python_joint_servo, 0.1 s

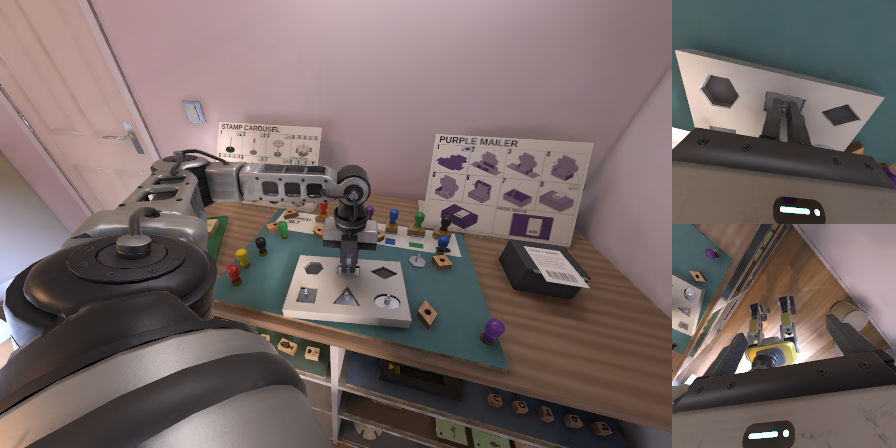R joints 155 40 -109 103 -37 104 -118, 301 -160 394, 0 0 -100, 0 -100 0, 110. L joints 68 77 -73 118 -97 88 -96, 363 337 53, 0 0 -100, 69 -72 0, 11. Torso joints 410. Base. Head 50 35. Camera 97 67 440, 53 63 -57, 76 -64 0
right.servo_j([2.702, 0.690, -1.905, 1.799, -0.654, 1.809, -2.068])
right.gripper.move(0.110)
left.servo_j([1.181, 1.344, -1.281, 2.059, -1.691, 1.532, -1.672])
left.gripper.move(0.011)
torso.move(0.410)
base.move(0.000, 0.000, 0.000)
head.move(0.871, 0.611)

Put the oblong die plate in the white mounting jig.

left.gripper.move(0.022)
